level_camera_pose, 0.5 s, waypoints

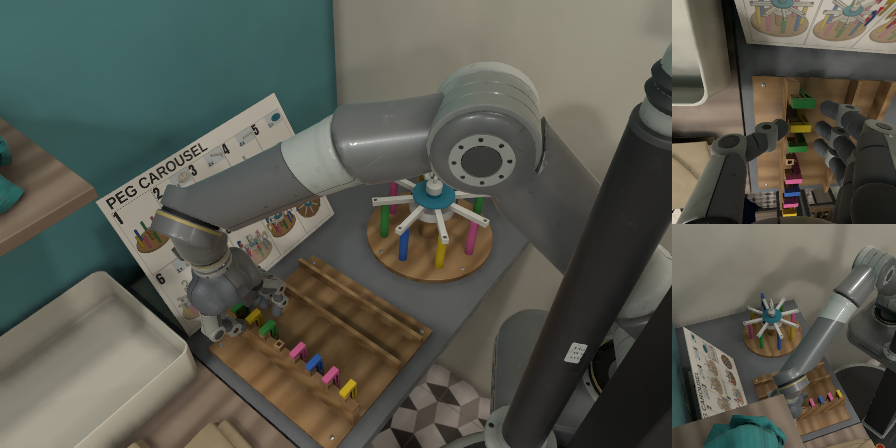R -194 765 526, 7 99 8, 65 -11 76, 37, tips 0 -7 173, 30 56 178, 0 54 178, -30 56 178. Base. Camera 847, -3 71 70, 100 4 0
R451691382507599508565489576037t500500500i500500500m500500500r500500500 B500500500

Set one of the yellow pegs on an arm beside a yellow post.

R451691382507599508565489576010t500509496m500485500
